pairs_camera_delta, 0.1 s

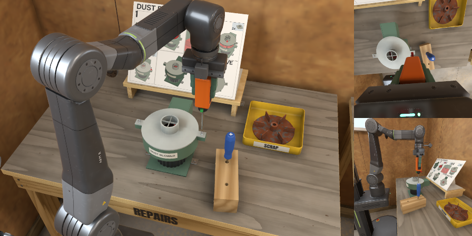R 74 -74 1036, 3 71 70, 96 18 -22, 42. Base. Camera 997, -3 -71 -70

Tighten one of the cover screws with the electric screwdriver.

position x=+0 y=-1 z=+0 rotation rx=-0.1 ry=+0.0 rz=+0.0 grip=-10 | base forward=+0 left=+0 turn_left=+0.0
